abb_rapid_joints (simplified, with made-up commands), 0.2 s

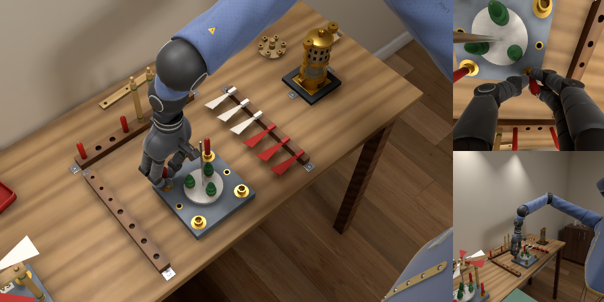R joints 114 14 -107 105 -66 17 97, 700 110 917, 3 11 -99, 9 99 12, 0, tips 0 -10 176, 15 12 178, -15 11 178. Torso joints 554. Base. Camera 192 506 1972, 35 -42 -84, -76 -64 0
MoveAbsJ [114.0,14.1,-107.4,105.0,-66.4,17.5,97.4], v10, fine, tool0;
g_MoveTo 0.0;
Set_thumb [0.0,-9.6,176.1];
Set_index [15.2,11.7,177.9];
Set_middle [-15.2,11.1,177.9];
Set_torso [554.3];
Set_base [0.0,0.0,0.0];

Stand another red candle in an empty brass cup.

MoveAbsJ [113.8,14.1,-107.4,105.1,-66.3,17.3,97.5], v20, fine, tool0;
Set_thumb [0.0,-5.6,174.6];
Set_index [15.2,8.7,176.7];
Set_middle [-15.2,6.4,176.2];
